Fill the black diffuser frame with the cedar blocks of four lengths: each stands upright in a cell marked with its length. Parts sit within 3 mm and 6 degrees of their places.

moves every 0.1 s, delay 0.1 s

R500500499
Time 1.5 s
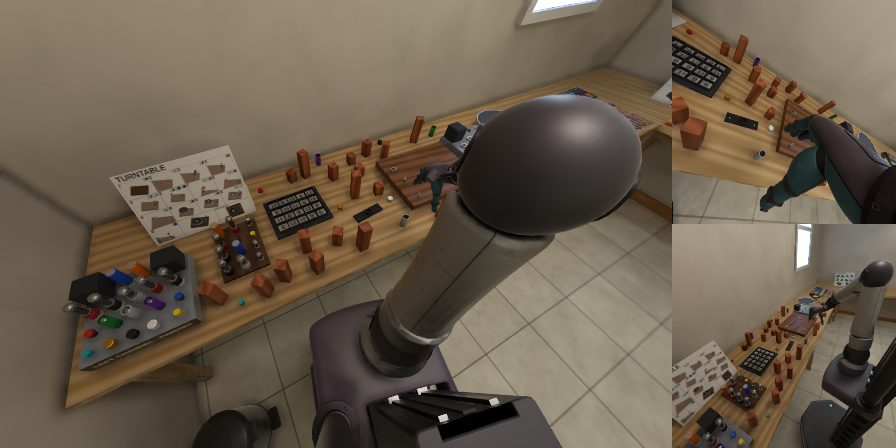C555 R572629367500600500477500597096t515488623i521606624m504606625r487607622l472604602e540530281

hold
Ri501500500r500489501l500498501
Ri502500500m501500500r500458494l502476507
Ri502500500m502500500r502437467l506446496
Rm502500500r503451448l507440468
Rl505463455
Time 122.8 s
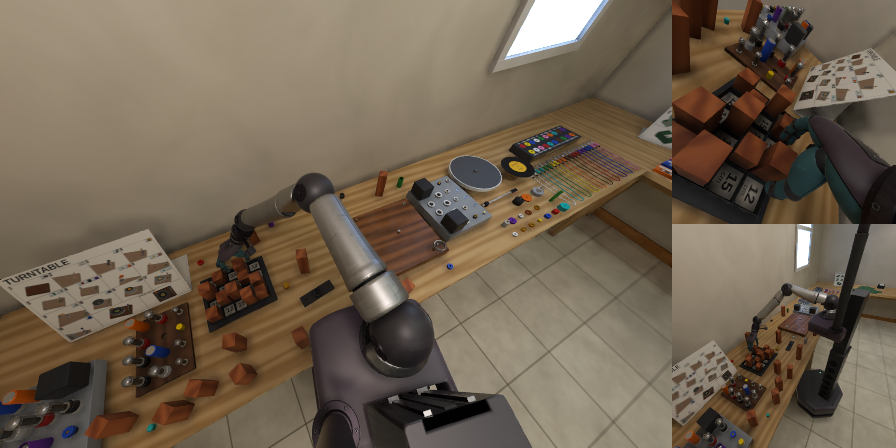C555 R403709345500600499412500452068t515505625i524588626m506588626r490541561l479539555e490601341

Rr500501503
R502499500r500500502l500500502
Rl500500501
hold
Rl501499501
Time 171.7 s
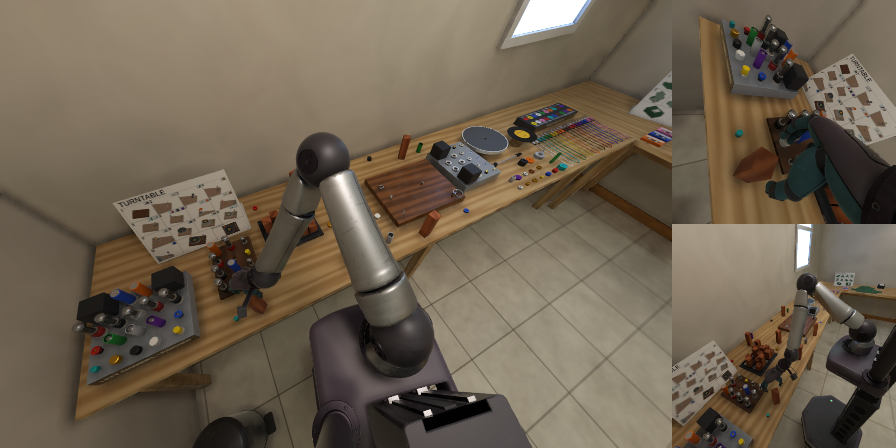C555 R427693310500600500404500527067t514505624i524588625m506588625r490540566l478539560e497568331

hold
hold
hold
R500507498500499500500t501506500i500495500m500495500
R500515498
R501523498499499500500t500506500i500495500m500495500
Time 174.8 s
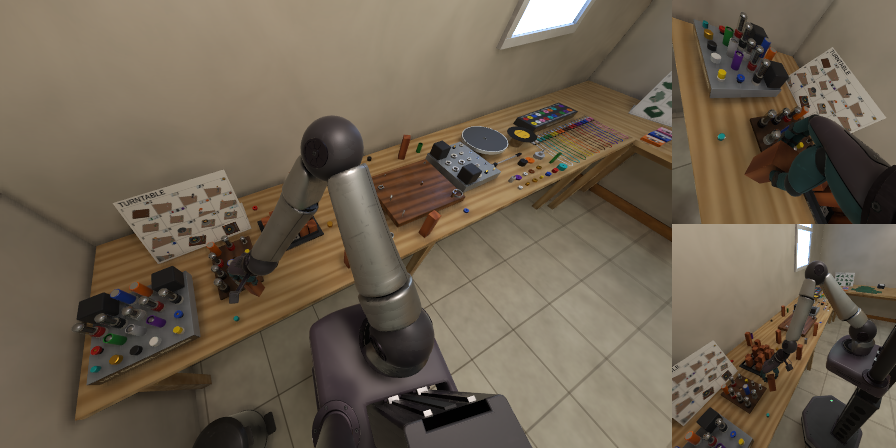C555 R428682318500600499408500538035t515520624i524570625m506570625r490542557l478542551e502556323

R506469565501515500500
R505475567501515500500
R503480569501516500500
R500485570501516501500
R497488571501516501500
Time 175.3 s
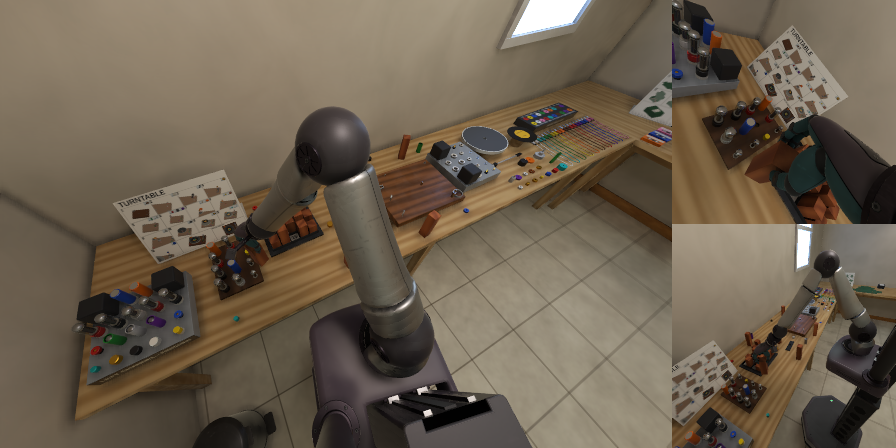C555 R430670346500600499419500558035t515520624i524570625m506570625r490542556l478542551e502547311

R494490571501516501500e445517470
R492491571501515501500e440527473
R489492571502515500500e442536481
R487494571502515500500e446543491
R485497571502515500500e451551501
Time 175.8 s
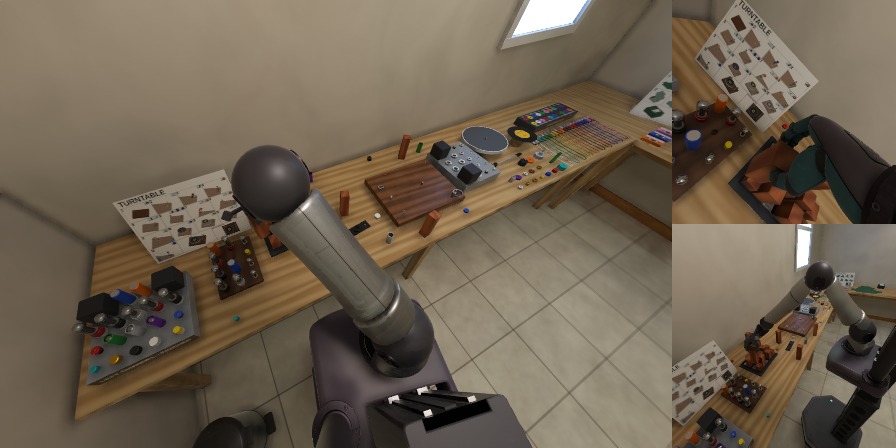C555 R426667375498600499433499574035t515520624i524570625m506570625r490542556l478542551e482554301

R483501570502514500500e457557509
R482507567502513500500e464563517
R482514562501512500500e472566523
R486520547501510500500e480558522
R491524530501507501500e488545518
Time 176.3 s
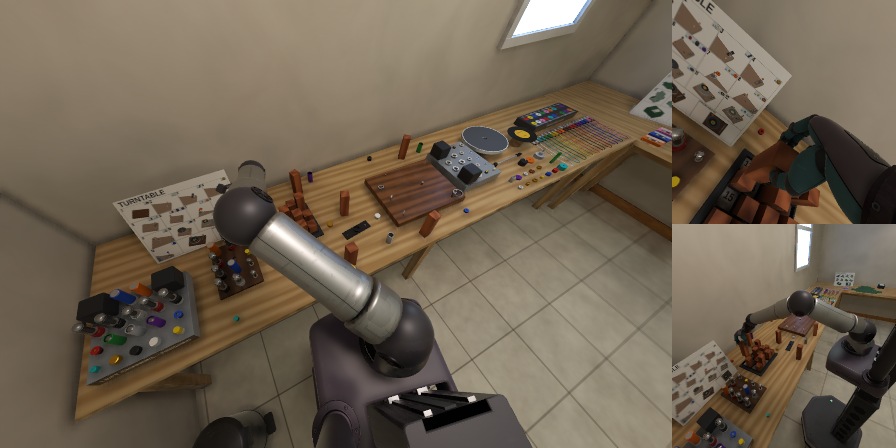C555 R419669402499600501448499585035t515520624i524570625m506570625r490542556l478542551e466576304

R496518515501504501500
hold
R501503502
hold
hold
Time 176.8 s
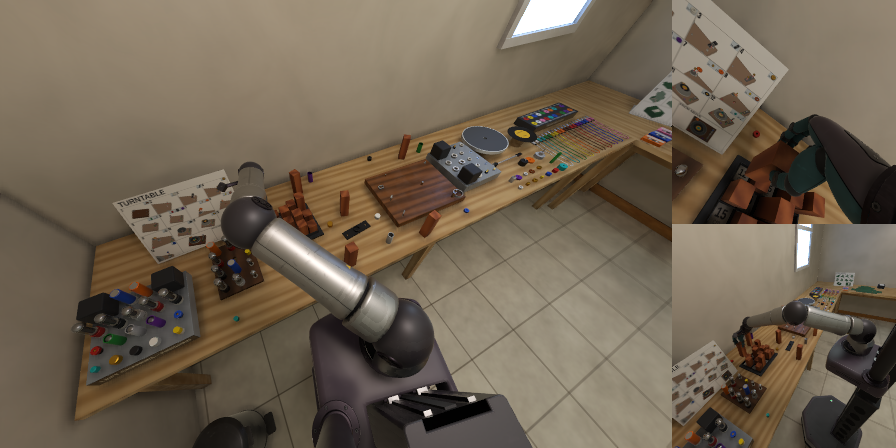C555 R417675408498600502452498588035t515520624i524570625m506570625r490542556l478542551e463587309

Rt500520496m500491497
hold
hold
R502503499
R502509500499501501500
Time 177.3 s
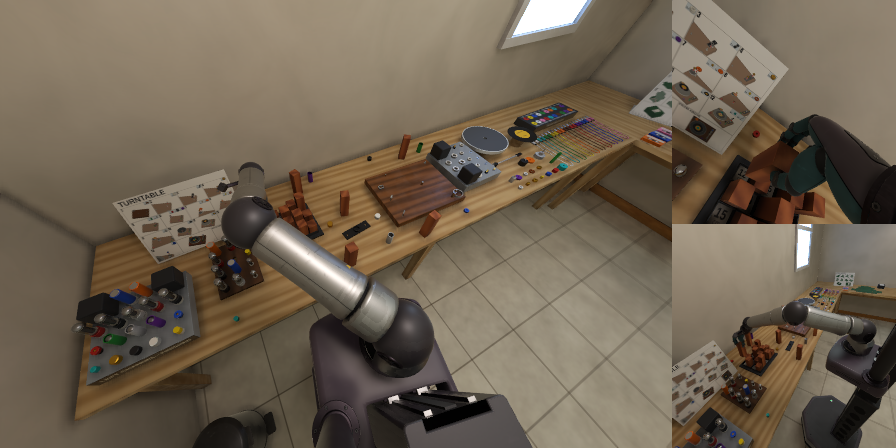C555 R417675408498600502452498588035t514520624i524570625m506570625r490542556l478542551e463587309

R502519500
R502529500
R502537500
R502542499
R501537499t503520495i499491498
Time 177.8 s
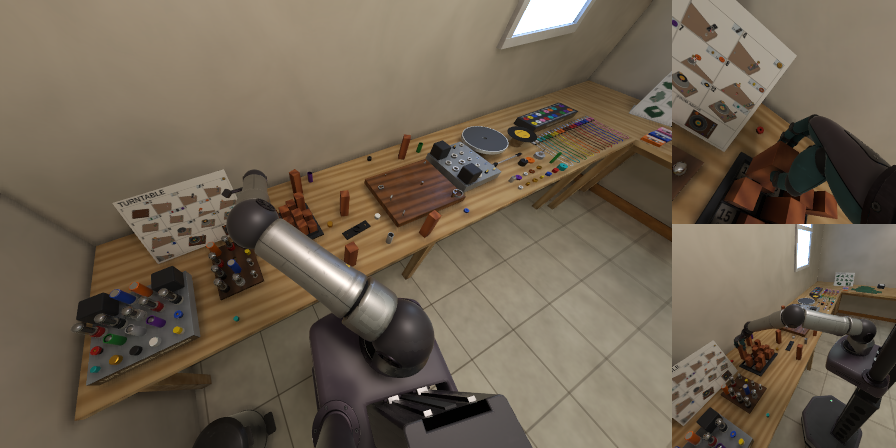C555 R417686408498600501453498588035t514520625i524570625m506570625r490542556l478542551e463592311

R501529499
R501517499
hold
hold
hold
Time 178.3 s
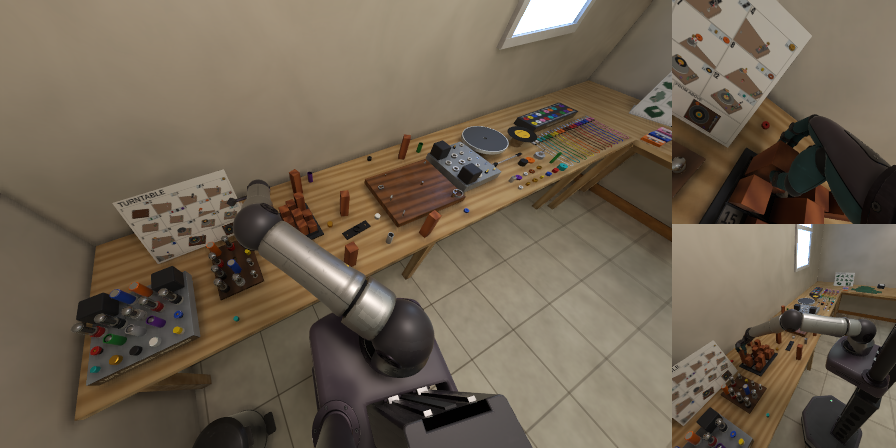C555 R417695408498600501453498588035t515520624i524570625m506570625r490542556l478542551e463598314

hold
R502506499
R502513499501499500500
R502518499
R502517499
R502511499500500501500
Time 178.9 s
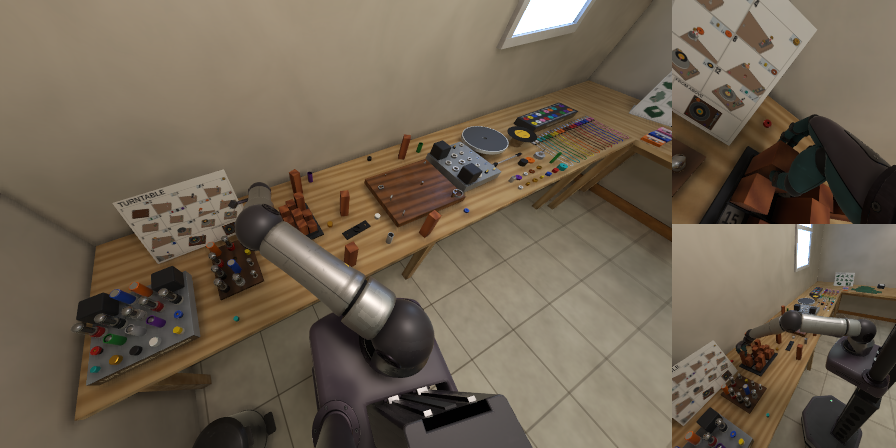C555 R417699408498600501452498588035t515520624i524570625m506570625r490542556l478542551e463600315

hold
hold
R501500499500500500500
hold
hold
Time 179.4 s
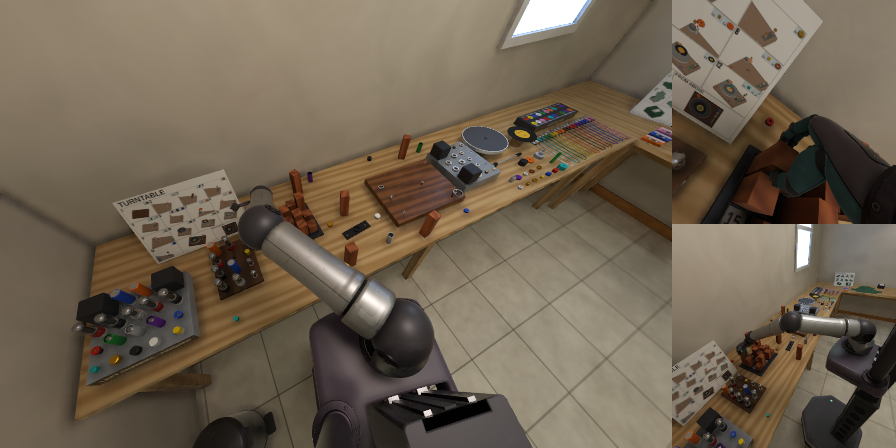C555 R417701408497600501452498588035t515520624i524570625m506570625r490542556l478542551e463602316

R502499499t501515497i499493498m500493498
Rt500505499i500498499m500498499
Rt500499500i500501500m500501500
Rt500497500i500503500m500503500
R501498499t500495500i500505500m500505500
Rt500484500i500518500m500518500r500500503l500498504
Rt500488500i500515500m500515500r500499504l500499503
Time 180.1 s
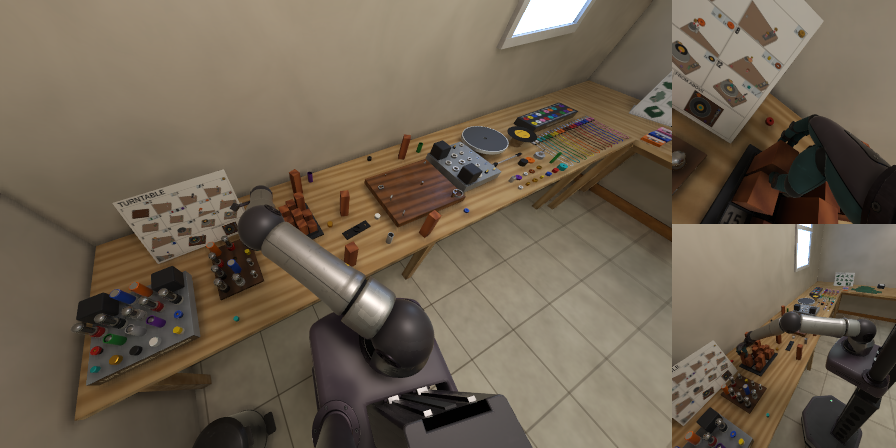C555 R417702408497600501452498588042t515517624i524574625m506574625r490542556l478542551e463602316

Ri500509500m500509500r500498507l501498505
Rt500499500l500500503
R501495500r500501503l500500503e498502497
R502486500r500500502l500500502e498495495
R503474498r500500502
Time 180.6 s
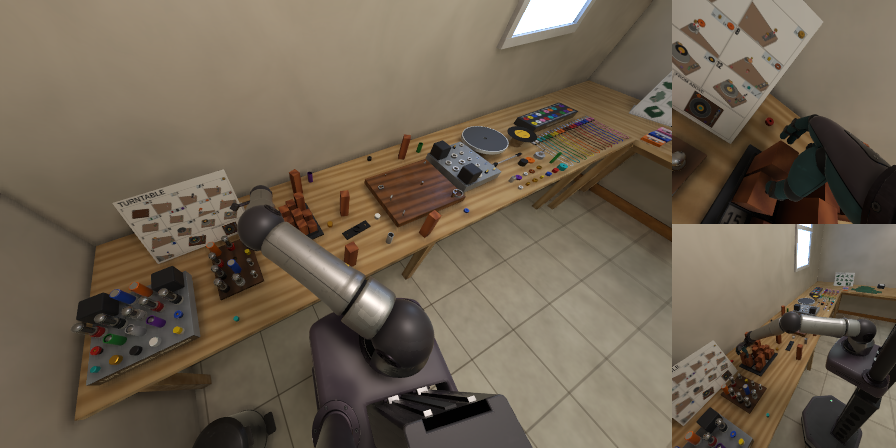C555 R417701408497600501452498588067t515505624i524588626m506588626r490541563l478540557e463602316

R507459496l501500501
R518453491r500499501l501500501
R534457484
R550469476
R560481470l500499501
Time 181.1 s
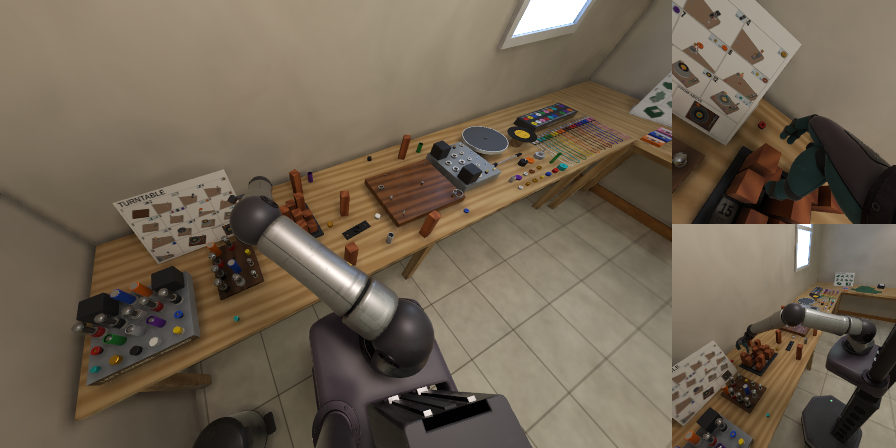C555 R422688406497600502452497588067t515506625i524588626m506588626r490540566l479540559e465588313

R564489466
R563494466499499499500
R561496466
R560497466
R561496465499499499500
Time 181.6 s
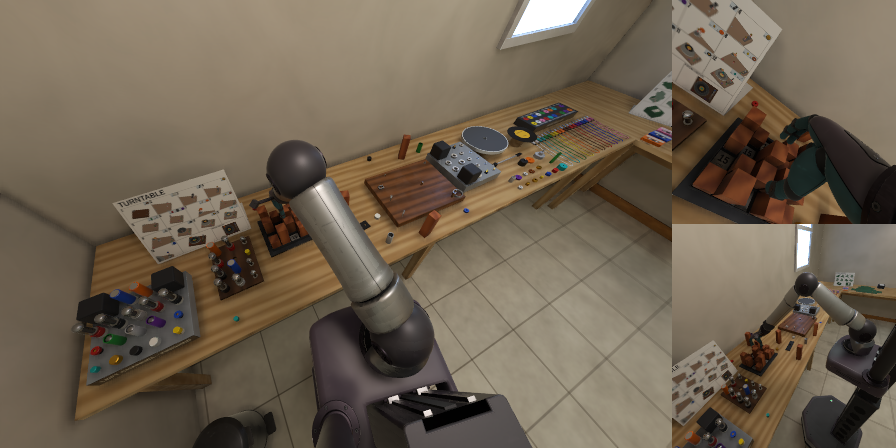C555 R443683396497600501453498588067t515506625i524588626m506588626r490540566l479539560e490564322

R562496465
R563497465
R564499465500499500500
R565500466
R565501466
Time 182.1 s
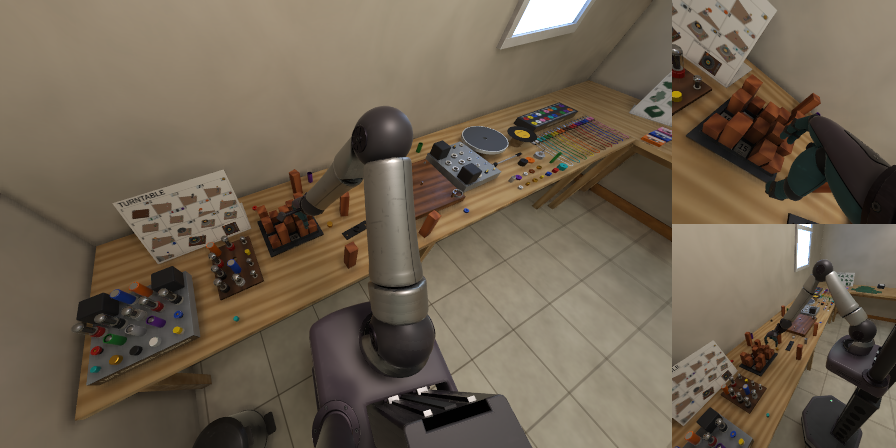C555 R471683381499600501452499588067t515506625i524588626m506588626r490540566l479539560e525556331

R565501466499499500500
R565502466
R566503466499499499500e566500482
R565504466
R563505467
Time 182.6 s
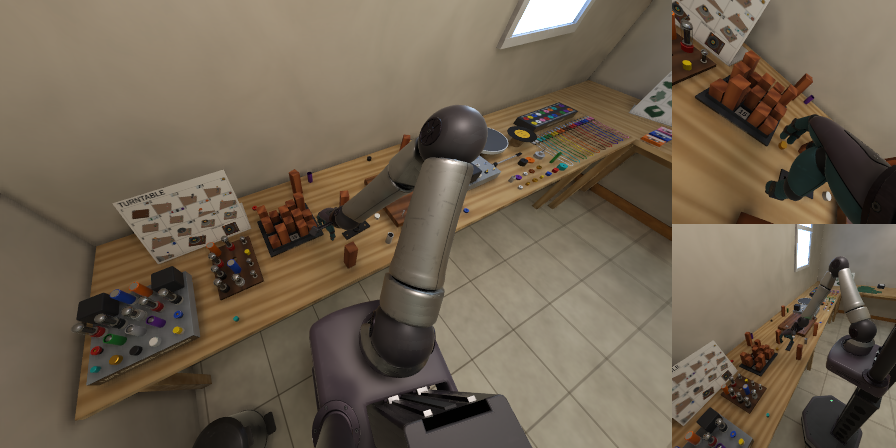C555 R496683368499600500451499587067t515506625i524588626m506588626r490540566l479539560e552555327

R553507472
R541508478
R524507486
R512504492
hold
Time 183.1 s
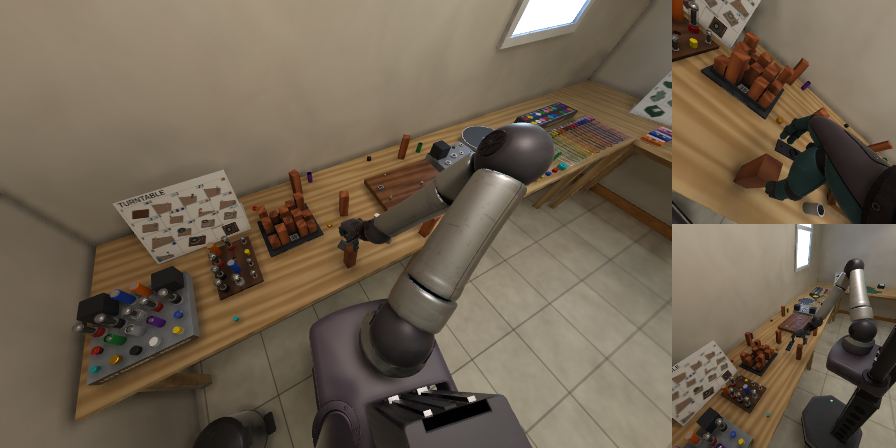C555 R516686358500600500451500587067t515506625i524588626m506588626r490540566l479539560e572558320

hold
hold
hold
R500507499t500504500i500496500m500495500
R500515499
R500523499500499500500t500504500i500496500m500495500
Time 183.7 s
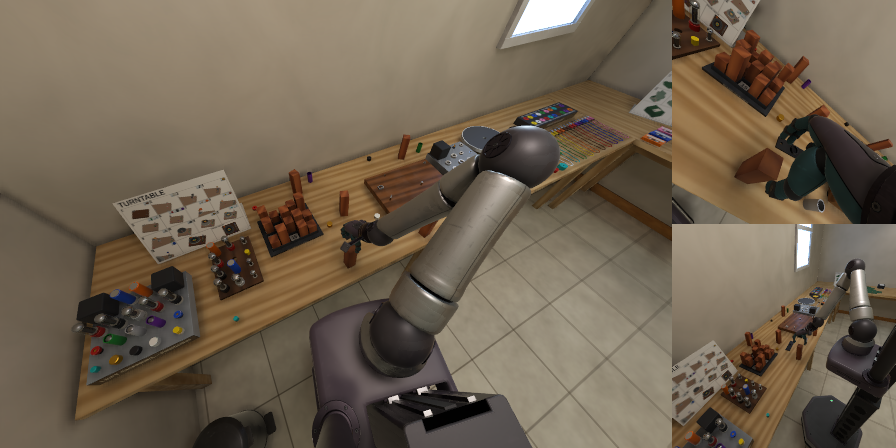C555 R517687358500600500451500587066t515506625i524587626m506587626r490540566l479539560e573558320

R500525499t500504500i500496500m500495500
R500523499t500504500i500496500m500495500
R500517499t500504500i500495500m500494500
R500510499t500504500i500495500m500494500
Rt500504500i500495500m500494500
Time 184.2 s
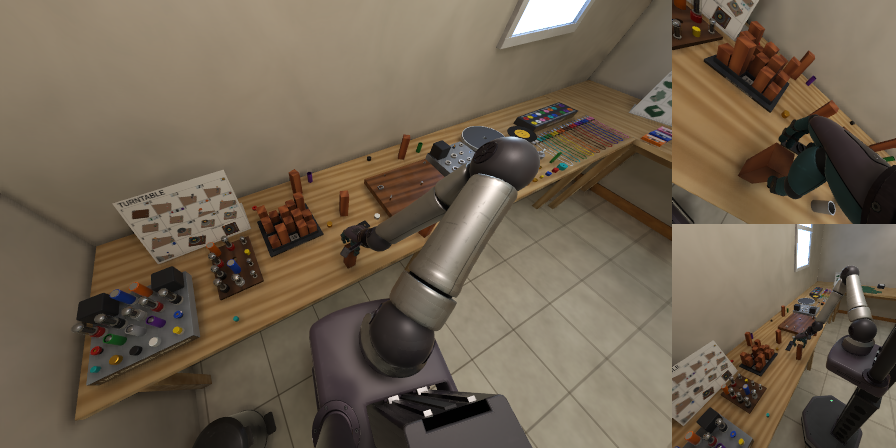C555 R517696358500600499450500587051t515513625i524580626m506578626r490540566l479539560e576568326

Rt500504500i500494500m500494500
Rt500504500i500494500m500494500
R500500499t500505500i500494500m500494500
Rt500500499i500494500m500499500
Ri500494500
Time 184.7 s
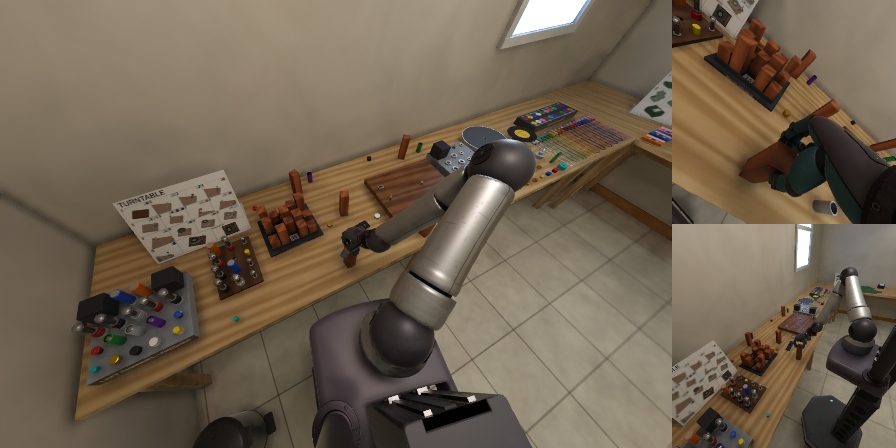C555 R517697358500600500450500587039t515517625i524572626m506570626r490540566l479539560e576569327

Rt500503500i500499500m500497499
Rt501512499i499497499m500494498r500501499l500500499
Rt502519497i499495498m500492497r500500497l501500497
Rt502522496i499491498m499490497
Ri499491498r500500497l501501497
